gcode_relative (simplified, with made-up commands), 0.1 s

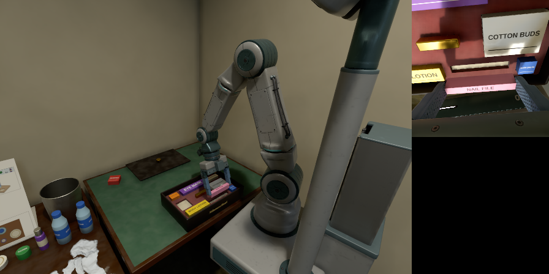R 300 13 92, -36 5 -93, -13 -99 0, 100. Base. Camera -134 582 638, 61 -68 -41, -74 -67 2

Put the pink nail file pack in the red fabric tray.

G91 G1 X0.3 Y0.0 Z-8.1 A0.0 B0.0 C0.0 S94.1
